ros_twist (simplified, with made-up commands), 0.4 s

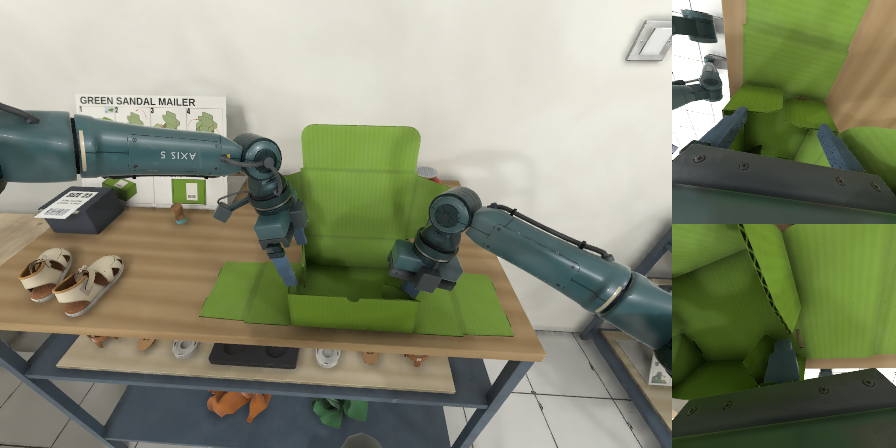R 485 -90 34, -7 26 -96, -1 -97 -26, 0. L 525 111 95, 0 -21 -98, 100 -1 0, 98. Base. Head 4 38. Camera 114 6 497, 79 6 -61, 7 -100 0

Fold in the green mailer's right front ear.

right_twist: {linear: {x: -0.044, y: 0.050, z: 0.000}, angular: {x: 0.01, y: 0.13, z: 0.03}}
right_gripper: {position: 0.000}
left_twist: {linear: {x: 0.000, y: 0.000, z: 0.000}, angular: {x: 0.00, y: 0.00, z: 0.00}}
left_gripper: {position: 0.098}
cmd_vel: {linear: {x: 0.000, y: 0.000}, angular: {z: 0.000}}
head: {pan: 0.00, tilt: 0.00}
